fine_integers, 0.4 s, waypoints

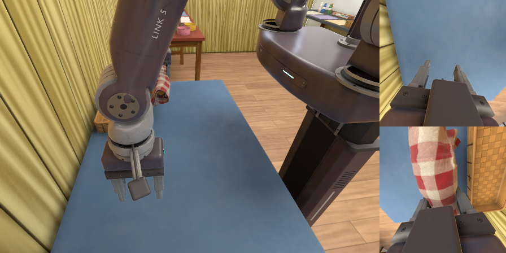R 458 -315 128, 1 0 -100, 100 3 1, 60. L 496 233 152, 2 0 -100, -100 -1 -2, 60. Base. Camera 435 477 509, -11 -77 -63, -99 12 3
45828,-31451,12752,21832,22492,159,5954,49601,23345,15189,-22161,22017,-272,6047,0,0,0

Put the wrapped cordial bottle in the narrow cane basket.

45722,-31432,12959,21828,22488,169,4988,49483,23367,15243,-22165,22020,-302,6047,338,-59,1
